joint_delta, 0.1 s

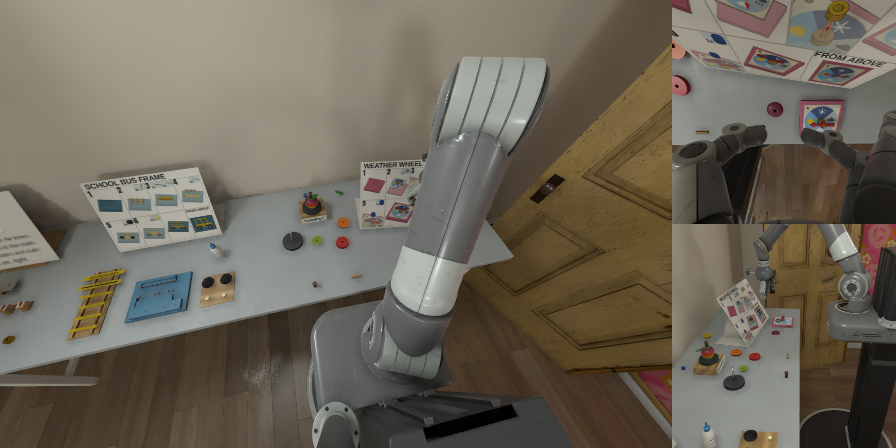R joints 21 26 -15 105 -9 60 36, 494 -291 1068, -2 -1 -100, -3 -100 1, 41, tips 0 -33 158, 30 125 157, 0 31 161, -30 123 159. Torso joints 847. Base. Camera 12 143 1706, 57 -11 -81, -19 -98 0

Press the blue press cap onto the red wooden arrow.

R477476543472446558375501t500500500i500501499m500500500r500502498 B500500500
